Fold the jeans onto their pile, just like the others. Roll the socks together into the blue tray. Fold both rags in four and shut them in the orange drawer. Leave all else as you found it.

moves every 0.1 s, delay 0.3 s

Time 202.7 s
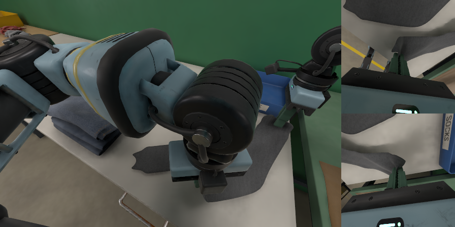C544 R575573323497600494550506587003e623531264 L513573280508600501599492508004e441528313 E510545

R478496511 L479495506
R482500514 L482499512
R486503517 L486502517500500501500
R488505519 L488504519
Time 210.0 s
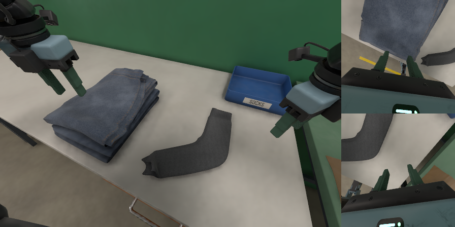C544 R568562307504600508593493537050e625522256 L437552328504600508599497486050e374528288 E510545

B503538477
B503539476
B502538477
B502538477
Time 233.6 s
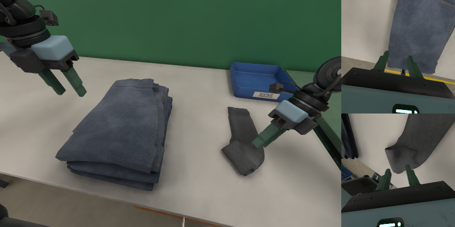C544 R562581309461590482582543538044e629537257 L438552328504600508599497486050e376528287 E510545

R492501496507500484504e490485510
R491502495507500484500e487485513
R489503495507499484504e484484515
R487504494507499484500e482486517
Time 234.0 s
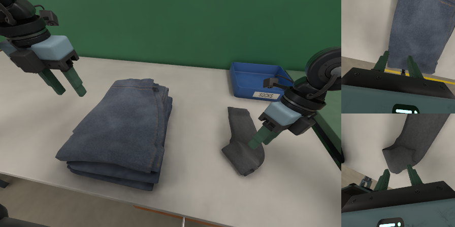C544 R560580308484598493589518541052e625531261 L438552328504600508599497486050e376528287 E510545

R486504494507500484504
R485505493507500484500
R485506493507500485500
R490504495505500491500
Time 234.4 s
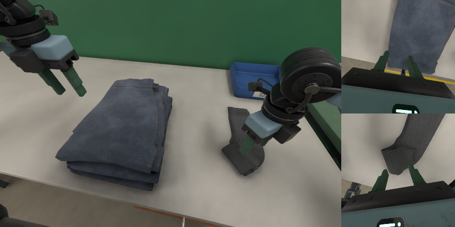C544 R555582306508600504590491542060e618525268 L438552328504600508599497486050e376528287 E510545

hold
hold
hold
R501509502499500500505
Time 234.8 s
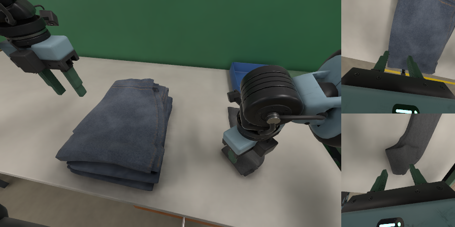C544 R550584304525596512587472540060e610523274 L438553328504600508599497486050e376528287 E510545

R503517503498500501503
R504520503499500502500
R503518502499500502500
R501515501
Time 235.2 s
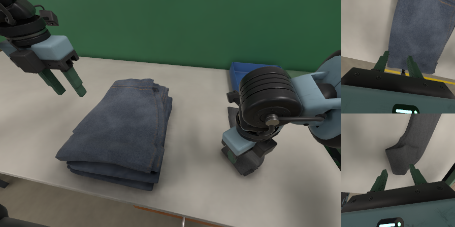C544 R550586304525596511587473540065e611525274 L438552328504600508599497486050e376529287 E510545

R500513500
R500512500
R500510500
R500506500
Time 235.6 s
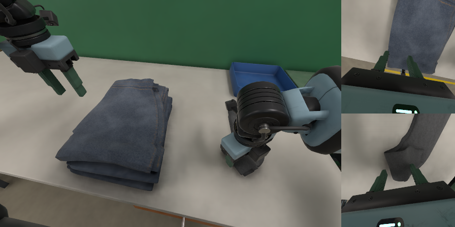C544 R551593305523597510588475541063e611529274 L438552328504600508599497486050e376528287 E510545

hold
hold
R501502501500500500497
R503501502
